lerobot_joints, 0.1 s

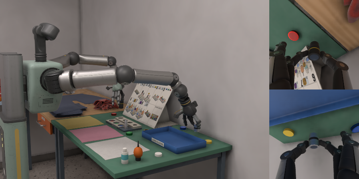R joints 102 39 -121 44 -51 14 23, 786 -500 73, 47 -7 -88, 15 99 0, 24, tips 0 -23 144, 23 80 145, 0 19 146, -23 80 145. L joints 105 31 -110 69 -71 20 -15, 686 223 89, 13 -18 -97, 82 57 1, 28, tips 0 24 145, 23 -82 144, 0 -21 146, -23 -78 145. Torso joints 623. Base. Camera -375 -1784 566, 50 85 -17, 86 -51 0
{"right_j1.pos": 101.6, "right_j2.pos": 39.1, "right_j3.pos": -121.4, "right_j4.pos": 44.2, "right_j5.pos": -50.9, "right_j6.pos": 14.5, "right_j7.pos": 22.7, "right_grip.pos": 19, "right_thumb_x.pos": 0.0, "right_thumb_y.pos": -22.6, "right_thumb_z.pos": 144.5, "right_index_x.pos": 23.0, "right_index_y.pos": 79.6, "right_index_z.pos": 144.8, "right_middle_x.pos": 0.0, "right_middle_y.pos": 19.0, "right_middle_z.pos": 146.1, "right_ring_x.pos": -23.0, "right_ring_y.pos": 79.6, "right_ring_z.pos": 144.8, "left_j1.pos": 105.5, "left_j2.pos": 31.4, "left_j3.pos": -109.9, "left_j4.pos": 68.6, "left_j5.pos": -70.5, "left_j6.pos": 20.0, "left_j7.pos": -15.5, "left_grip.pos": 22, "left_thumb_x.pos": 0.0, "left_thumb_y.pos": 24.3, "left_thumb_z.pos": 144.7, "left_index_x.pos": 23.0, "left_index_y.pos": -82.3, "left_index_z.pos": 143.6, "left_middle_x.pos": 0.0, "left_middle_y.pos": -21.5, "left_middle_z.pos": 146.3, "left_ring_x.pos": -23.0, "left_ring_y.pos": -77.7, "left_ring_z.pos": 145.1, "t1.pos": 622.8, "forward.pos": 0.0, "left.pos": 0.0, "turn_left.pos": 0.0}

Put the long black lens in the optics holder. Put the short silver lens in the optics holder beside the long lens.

{"right_j1.pos": 106.3, "right_j2.pos": 42.7, "right_j3.pos": -123.7, "right_j4.pos": 53.2, "right_j5.pos": -51.5, "right_j6.pos": 12.3, "right_j7.pos": 26.2, "right_grip.pos": 7, "right_thumb_x.pos": 0.0, "right_thumb_y.pos": -11.3, "right_thumb_z.pos": 140.7, "right_index_x.pos": 23.0, "right_index_y.pos": 79.2, "right_index_z.pos": 145.0, "right_middle_x.pos": 0.0, "right_middle_y.pos": 1.1, "right_middle_z.pos": 139.0, "right_ring_x.pos": -23.0, "right_ring_y.pos": 79.2, "right_ring_z.pos": 144.9, "left_j1.pos": 107.6, "left_j2.pos": 34.7, "left_j3.pos": -109.1, "left_j4.pos": 78.2, "left_j5.pos": -70.7, "left_j6.pos": 18.0, "left_j7.pos": -9.4, "left_grip.pos": 11, "left_thumb_x.pos": 0.0, "left_thumb_y.pos": 11.6, "left_thumb_z.pos": 140.9, "left_index_x.pos": 23.0, "left_index_y.pos": -82.0, "left_index_z.pos": 143.8, "left_middle_x.pos": 0.0, "left_middle_y.pos": -2.3, "left_middle_z.pos": 139.8, "left_ring_x.pos": -23.0, "left_ring_y.pos": -77.8, "left_ring_z.pos": 145.0, "t1.pos": 622.6, "forward.pos": 0.1, "left.pos": 0.0, "turn_left.pos": 0.0}
